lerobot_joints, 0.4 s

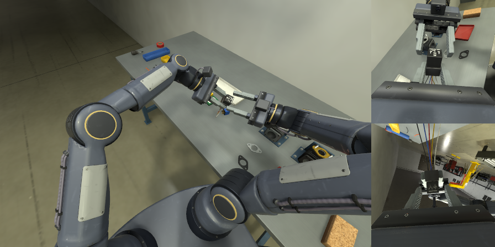R joints -13 -20 -74 125 59 74 -155, 314 -367 235, 84 54 -9, -53 75 -39, 54. L joints -39 69 23 47 22 70 69, 347 -358 209, -53 -66 -54, -53 75 -40, 32. Torso joints 442. Camera 38 -35 627, 54 -27 -80, -45 -89 0
{"right_j1.pos": -13.0, "right_j2.pos": -19.9, "right_j3.pos": -74.3, "right_j4.pos": 124.5, "right_j5.pos": 58.8, "right_j6.pos": 74.1, "right_j7.pos": -155.1, "right_grip.pos": 49, "left_j1.pos": -38.8, "left_j2.pos": 68.6, "left_j3.pos": 23.5, "left_j4.pos": 46.7, "left_j5.pos": 22.4, "left_j6.pos": 69.9, "left_j7.pos": 69.1, "left_grip.pos": 29, "t1.pos": 442.0}

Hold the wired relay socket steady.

{"right_j1.pos": -8.1, "right_j2.pos": -23.1, "right_j3.pos": -78.9, "right_j4.pos": 118.6, "right_j5.pos": 51.0, "right_j6.pos": 83.9, "right_j7.pos": -151.3, "right_grip.pos": 49, "left_j1.pos": -40.3, "left_j2.pos": 71.3, "left_j3.pos": 21.5, "left_j4.pos": 41.3, "left_j5.pos": 18.8, "left_j6.pos": 74.0, "left_j7.pos": 66.1, "left_grip.pos": 0, "t1.pos": 441.6}
